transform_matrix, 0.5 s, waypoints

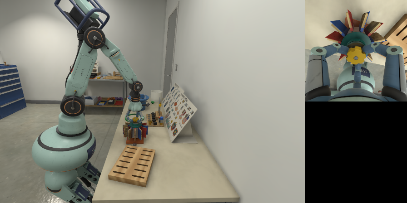R 311 116 145, 0 1 -100, -24 -97 -1, 36, tips 0 -27 132, 25 11 132, -18 17 132. Base. Camera 352 -807 612, 7 94 -33, 100 -6 5
matrix: 0.970 -0.244 0.002 0.311 -0.244 -0.970 0.006 0.116 0.001 -0.006 -1.000 0.145; gripper: 0.036; thumb: 0.000 -0.027 0.132; index: 0.025 0.011 0.132; middle: -0.018 0.017 0.132
base: 0.000 0.000 0.000

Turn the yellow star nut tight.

matrix: 0.976 -0.220 0.002 0.310 -0.220 -0.975 0.006 0.116 0.000 -0.006 -1.000 0.162; gripper: 0.057; thumb: 0.000 -0.037 0.138; index: 0.038 0.020 0.143; middle: -0.036 0.023 0.142
